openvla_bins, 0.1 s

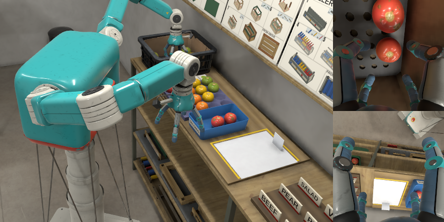R 41 44 1212, -4 82 57, 23 -55 80, 126, tips 0 -73 123, 72 0 123, 0 72 123, -72 0 123. L 47 -279 2001, 0 87 48, 93 18 -33, 78, tips 0 46 124, 46 0 123, 0 -46 123, -46 0 123. Base. Camera 1011, 4 -82 -57

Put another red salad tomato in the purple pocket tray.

128 128 128 128 128 128 255 128 128 128 128 128 128 128 128 128 128 128 128 129 135 131 128 128 128 139 128 128 128 128 128 128 128 128 128 128 128 128 128 128 128
